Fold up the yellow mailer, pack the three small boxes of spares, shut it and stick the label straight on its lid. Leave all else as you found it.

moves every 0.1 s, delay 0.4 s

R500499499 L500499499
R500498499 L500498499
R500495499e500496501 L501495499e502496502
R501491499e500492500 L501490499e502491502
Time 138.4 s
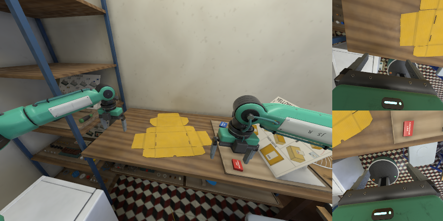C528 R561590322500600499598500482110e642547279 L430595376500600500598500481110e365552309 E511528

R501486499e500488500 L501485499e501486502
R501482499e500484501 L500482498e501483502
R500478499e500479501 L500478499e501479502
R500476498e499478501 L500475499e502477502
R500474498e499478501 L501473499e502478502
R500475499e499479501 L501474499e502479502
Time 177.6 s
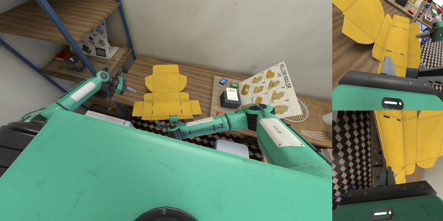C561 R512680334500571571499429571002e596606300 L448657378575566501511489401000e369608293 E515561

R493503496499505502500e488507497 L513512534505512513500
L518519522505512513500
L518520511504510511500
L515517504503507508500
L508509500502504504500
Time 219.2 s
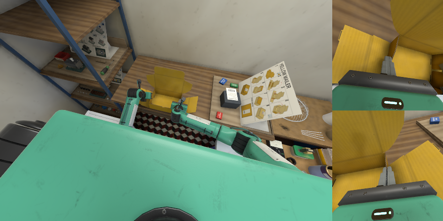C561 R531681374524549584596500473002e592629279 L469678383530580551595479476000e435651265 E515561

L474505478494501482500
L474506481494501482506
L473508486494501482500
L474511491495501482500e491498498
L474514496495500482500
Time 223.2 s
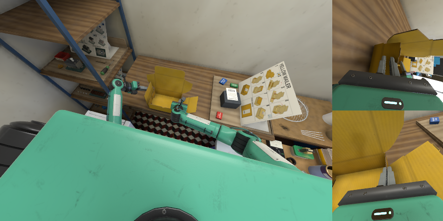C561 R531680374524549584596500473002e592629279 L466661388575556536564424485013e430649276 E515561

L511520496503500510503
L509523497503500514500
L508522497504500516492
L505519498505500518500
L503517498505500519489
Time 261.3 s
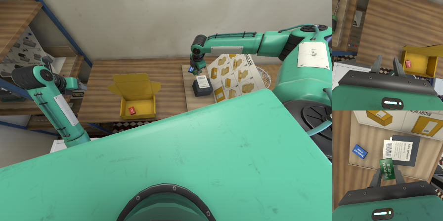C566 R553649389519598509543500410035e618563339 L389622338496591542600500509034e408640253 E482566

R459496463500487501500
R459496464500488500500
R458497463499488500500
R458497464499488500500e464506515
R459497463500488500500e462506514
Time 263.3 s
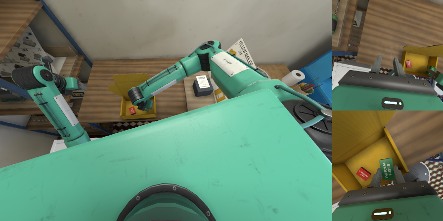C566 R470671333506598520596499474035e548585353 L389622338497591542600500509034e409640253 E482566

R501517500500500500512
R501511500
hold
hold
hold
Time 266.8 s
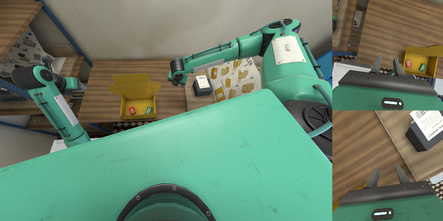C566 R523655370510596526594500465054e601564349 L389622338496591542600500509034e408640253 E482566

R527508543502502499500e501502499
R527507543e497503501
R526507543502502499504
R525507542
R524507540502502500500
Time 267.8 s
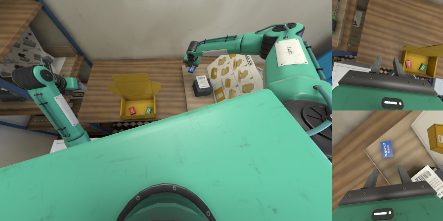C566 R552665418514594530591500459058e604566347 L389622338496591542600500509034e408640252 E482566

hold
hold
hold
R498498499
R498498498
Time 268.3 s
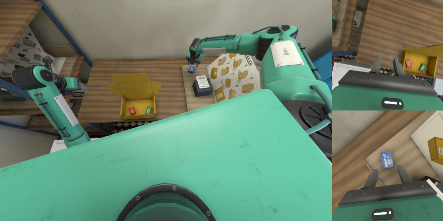C566 R557666425515594531591499458058e602568348 L389622338496591542600500509034e408640252 E482566

hold
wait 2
R501510503500500500503e491505503
R502522507500499500507e484512505
R502527509
R502526509
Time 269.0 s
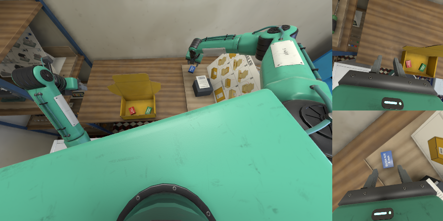C566 R556666425515594531591499458058e602568348 L389622338496591542600500509034e408640252 E482566

R502523507
R503520505501500500497
R503517505
R502516504
R501508502
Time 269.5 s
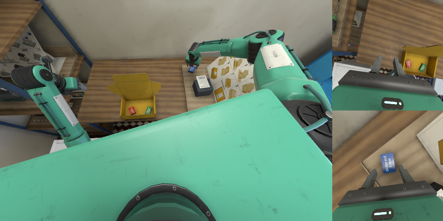C566 R557676429515594531591499459065e595574349 L389622338496591542600500509034e408640253 E482566

hold
hold
R500498498500499500497
hold
R500499499500500500497
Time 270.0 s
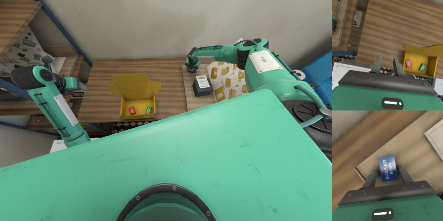C566 R559685432515594531591500459062e590581349 L389622338496591542600500509034e408640253 E482566

hold
R499499499500500500497
hold
R500498498500500500497
hold
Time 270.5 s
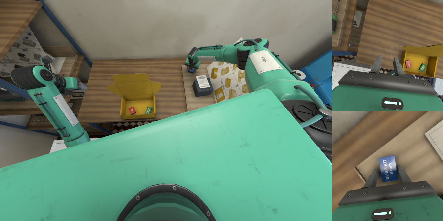C566 R559685432514594531591500460056e590581350 L389622338496591542600500509034e408640253 E482566

R500498499500500500497
hold
R499499499500500500497
hold
R500499498500500500497
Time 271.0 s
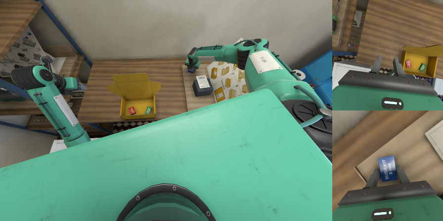C566 R559685432514594531591500459050e590581349 L389622338496591542600500509034e408640253 E482566

hold
R500497499
R500489498
R499480497e506487501
R499472497e509482501
R499469497e510482501
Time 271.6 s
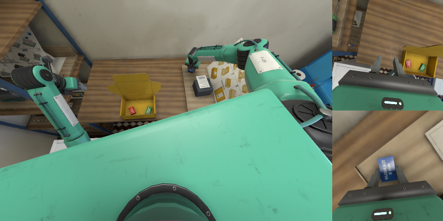C566 R558685432514594531591500460045e590581350 L389622338496591542600500509034e408640253 E482566

R499472497e508485501
R499480497
R499488498
hold
hold
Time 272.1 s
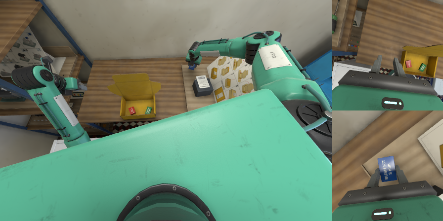C566 R558674431514594531591500459045e595573350 L389622338496591542600500509034e408640253 E482566

hold
R492495485501499500500
R484492470501497500500
R479489460500496500500
R476488456500495500500e512490496
R474488454500495500500e509491497
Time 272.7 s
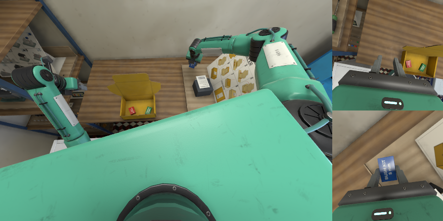C566 R558670431514594531591500459045e597570350 L389622338496591542600500509034e408640253 E482566

R473488453500495500500e506493498
R473488452500495500500e504494499
R474488452500495500500
R474488453500495500500
R473488453499495500500
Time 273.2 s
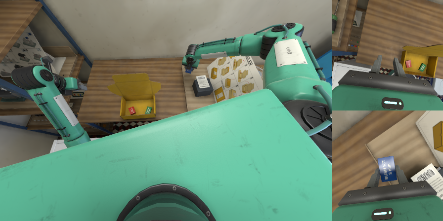C566 R546665411512594532594500466045e604566347 L389622338496591542600500509034e408640253 E482566

R473489452499495500500e492501504
R473489452500495500500e489499506
R473488452500495500500e486501507
R473488452500495500500e482503508
R474489452500495500500e480506508
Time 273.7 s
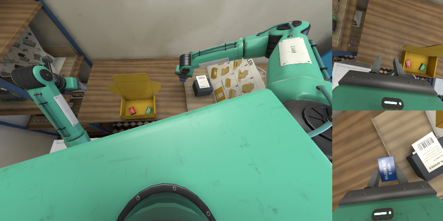C566 R532659386509594533597500476045e606564347 L389622338496591542600500509034e408640253 E482566

R473490454500495500500e477507509
R468492455499494500500e468508511
R463495460499494500500e460510512
R455501471500494500500e451512512
R450506483500495500500e447514509
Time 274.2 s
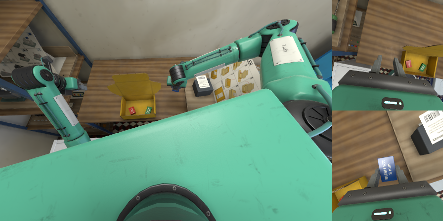C566 R518654361505594534599500485045e598565350 L389622338496591542600500509034e408640253 E482566

R448510490500495501500e447514505
R448512492500495501500e448513502
R448512494500495500500e449513499
R447512494500495500500e450513496
R447512494500494501500e452512493
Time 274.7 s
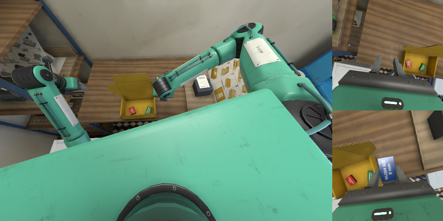C566 R496653343502594534600499496045e575571356 L389622338496591542600500509034e408640253 E482566

R450514495500495501500e456512491
R461522500500496501500
R475530505500497500500
R489535509
R498536510e495518492
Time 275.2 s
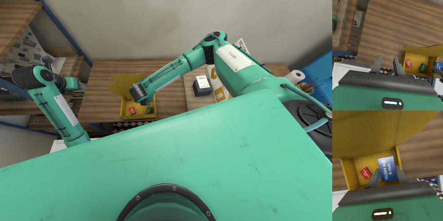C566 R467660341499594534600499505045e548578355 L389622338496591542600500509034e408640253 E482566

R502531509e498513494
R502525505
R501521502
R501518501500500501512
R501510500
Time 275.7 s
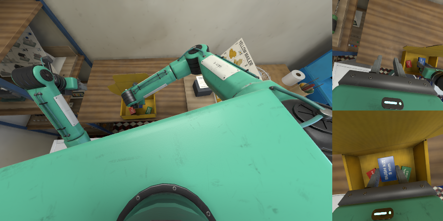C566 R454676344498594534600499509045e536587350 L389622338496591542600500509034e408640253 E482566

R502503500
hold
hold
hold
hold
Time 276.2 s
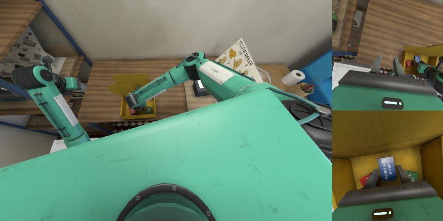C566 R455687346497594534600500509057e536593347 L389622338497591542600500509034e408640253 E482566

hold
R502499500
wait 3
R501484498 L502500502500505500500e490497497
R501467496 L504502505501511499500e479495492
R502456491e503476511 L505503506502515498500e474493489
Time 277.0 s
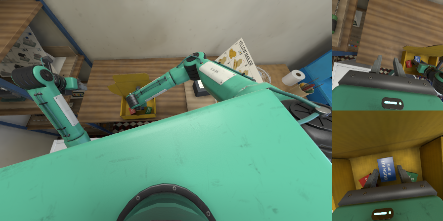C566 R455688346497594534600500509057e536593347 L389622338497591542600500509034e408640253 E482566

R503453487500499500500e503474511 L505504506502517498500e473492489
R507453490500494499500 L505504507503519498500e469488489
R512459494500488499497 L506504507503519498500e466485488
R515468499500484499500 L506503507502518498500e465482490
R516477503499482499500 L506503507502518498500e474484495
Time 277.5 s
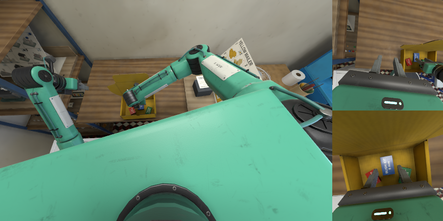C566 R455673343496594534600500510057e537587350 L390624340505590544600498492034e401638250 E482566

R516481504499482499500 L505504507503518497500
R516481504499482499496 L506504507503519497500
R516481504499482499500 L506503507502518498500
R517481504499482499500 L505503506502518498500
R517481503499482499500 L505504506503518498500
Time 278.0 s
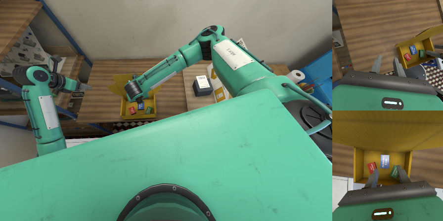C566 R462656342489594531594499535054e546573356 L393626345524588542591496458034e385631244 E482566

R516481503500482499496 L505504506503518498500
R516481504500482499500e522478501 L505503506502518498500
R516482505499481499500e523476500 L506503505502519498500e491489513
R516482506499481499500 L505503506502519498500e487485511
R516483507499482499497 L504504505502518498500e490486513
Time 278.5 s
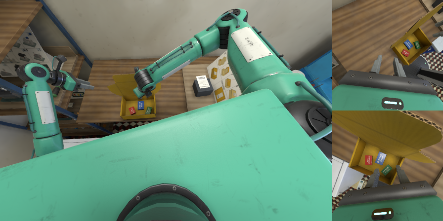C566 R470645344481595525577499564046e560562359 L395629349541584535571495430034e382627247 E482566

R516484508499482499500 L504504505503518498500
R515485510499482499500 L505504505503518498500e495488516
R515486512500482499500 L504503505502518498500e491484516
R515486513500481499496 L503503504502517499500e493485516
R515487514499481498500 L503503504502514499500e494486514
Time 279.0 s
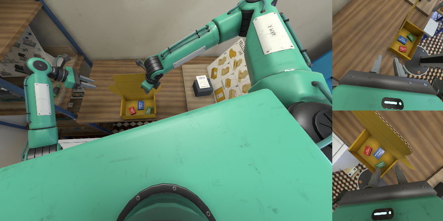C566 R478636347475596516550499587043e573550359 L397632352554581521542496409034e377621253 E482566

R515488515499482498500 L503502503502511499500e494486512
R514489515499482499500 L501500501501506499500
R514489515499482499497
R512490513500485499500
R509492509500489499500
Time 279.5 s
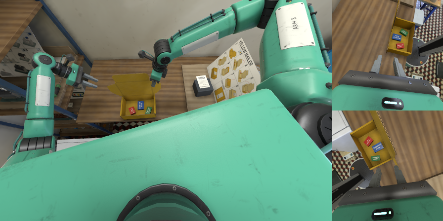C566 R485629354473596505518500598039e584542356 L399634355561579507513499401034e374614260 E482566

R505496504500494500500
R502498501
hold
hold
hold
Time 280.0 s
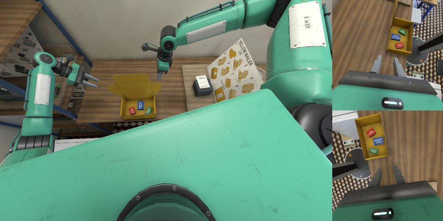C566 R491624361474597497491501600036e591540354 L399634355562579505510499400034e372613261 E482566

hold
R498513500499499499500 L508511502499502500500
R495526501499499499492 L516523505498504500494
R493531501499499500500 L520527505498504500500
R493530500499499501482e485516505 L519525503500502500490
R493527497 L519523500500501500500
R494522496 L516518498
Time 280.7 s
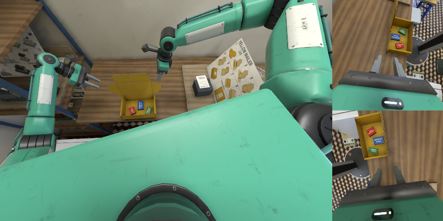C566 R490628362475597496490502599036e591541355 L401638356562579503508498400032e373613262 E482566

R496514497 L510510498
hold
L501499500
R501498499500500500482 L501499500500500500482
L500499499
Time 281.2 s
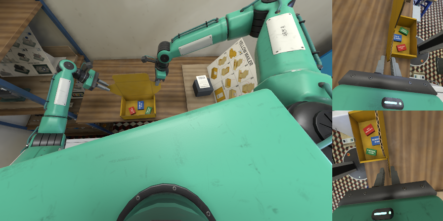C566 R486642361474596494489503599018e584549356 L410650357562578500504497400018e379618264 E482566

hold
hold
R500499499500501500500 L500499498500499500500
R500499497501506500500 L501499496500494501500
R500499495501511500500 L502499494501489501500
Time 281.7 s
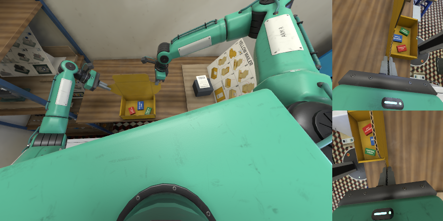C566 R486643361474596494489503599002e583550357 L410650357562578500504497400002e380618264 E482566

R500499494501515500500 L503499491501485501500
R499499493501518500500 L504499490501482501500
R499499493501519500500e495499502 L505499490500481501500
R499499493501518500500e494499502 L505499491500481501500
R499499493501518500500e494501502 L506500491500481501500
